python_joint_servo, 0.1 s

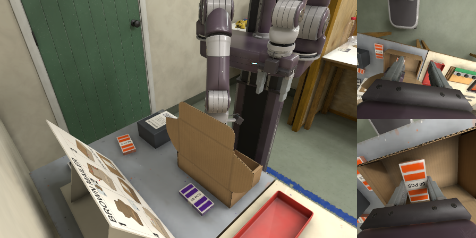R joints -35 66 14 67 0 33 50, 458 88 65, 0 -1 -100, 26 97 -1, 51. L joints 0 -1 24 129 -1 28 -5, 312 191 285, 0 1 -100, 10 99 1, 64. Torso joints 838. Base. Camera 986 385 643, -63 -53 -57, -63 78 -3
right.servo_j([-0.610, 1.160, 0.241, 1.168, -0.008, 0.576, 0.877])
right.gripper.move(0.051)
left.servo_j([-0.002, -0.015, 0.428, 2.243, -0.014, 0.486, -0.090])
left.gripper.move(0.064)
torso.move(0.838)
base.move(0.000, 0.000, 0.000)

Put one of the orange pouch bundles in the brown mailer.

right.servo_j([-0.631, 1.296, 0.207, 1.038, 0.002, 0.586, 0.811])
right.gripper.move(0.042)
left.servo_j([-0.003, -0.015, 0.428, 2.244, -0.012, 0.487, -0.092])
